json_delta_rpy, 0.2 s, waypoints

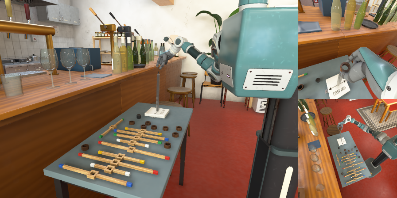R 364 -701 1077, 37 21 -91, 56 -83 4, 19, tips 16 23 125, 15 69 125, 6 45 64, -10 43 57, -21 42 51. Base. Camera 264 592 1215, 13 -95 -28, -99 -13 1

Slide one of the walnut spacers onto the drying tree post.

{"arm": {"position": {"x": 0.2, "y": 7.7, "z": -17.6}, "rotation": {"roll": 0.1, "pitch": 0.1, "yaw": 0.0}, "grip": 0.04, "thumb": {"thumb_x": 0.4, "thumb_y": 6.9, "thumb_z": -1.4}, "index": {"index_x": 0.9, "index_y": -7.3, "index_z": -1.3}, "middle": {"middle_x": 0.0, "middle_y": 0.0, "middle_z": -0.6}, "ring": {"ring_x": -0.1, "ring_y": -0.1, "ring_z": -1.0}, "little": {"little_x": 0.4, "little_y": 0.0, "little_z": 0.1}}, "base": {"forward": -0.1, "left": 0.0, "turn_left": 0.0}}
